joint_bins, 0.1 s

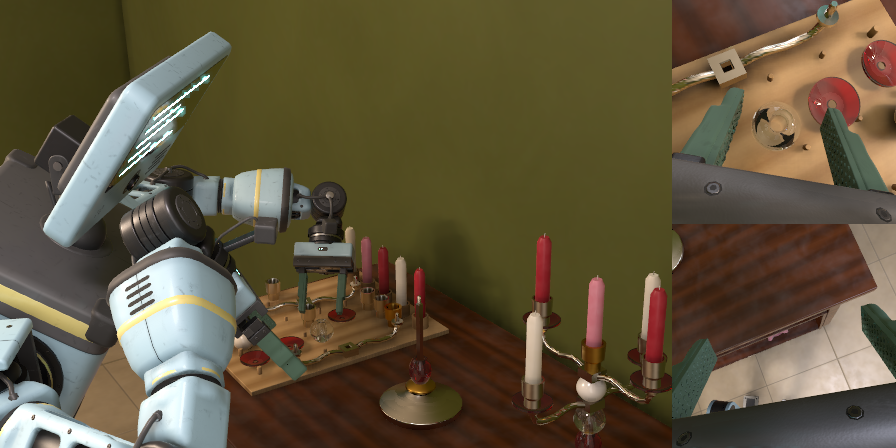R joints 123 45 -43 136 -87 110 -114, 401 -179 354, 54 20 -82, 34 -94 0, 110. L joints 78 80 -54 80 -55 91 -102, 429 479 80, -9 -66 -75, -99 14 1, 59. Torso joints 350. Base. Camera 493 -1256 928, -2 93 -37, 100 0 -4

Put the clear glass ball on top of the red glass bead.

128 128 128 128 128 128 128 255 126 128 127 128 128 126 126 137 128 128 128 128
